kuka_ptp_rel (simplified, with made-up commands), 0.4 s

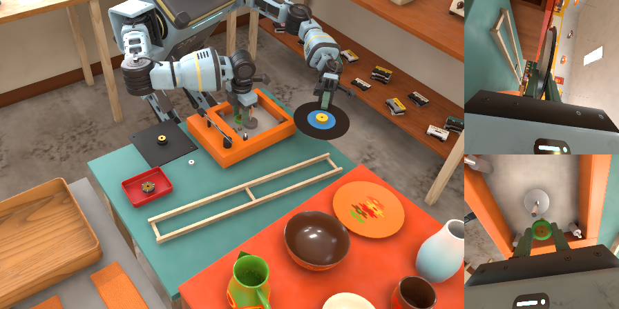R joints 134 44 -92 96 -82 94 -24, 551 -237 73, 0 0 -100, 97 -24 0, 38. L joints 118 9 -93 46 11 28 -14, 764 -73 132, 43 -90 -1, 1 0 100, 13. Torso joints 298. Camera 1231 -1097 1030, -44 54 -72, 75 66 3

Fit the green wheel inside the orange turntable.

R: PTP_REL {A1 -0.67, A2 0.11, A3 -0.27, A4 0.26, A5 -0.56, A6 -0.71, A7 0.08}
R: GRIP(0.3)
L: PTP_REL {A1 0.01, A2 0.01, A3 0.00, A4 0.05, A5 0.00, A6 -0.04, A7 0.00}
L: GRIP(0.0)
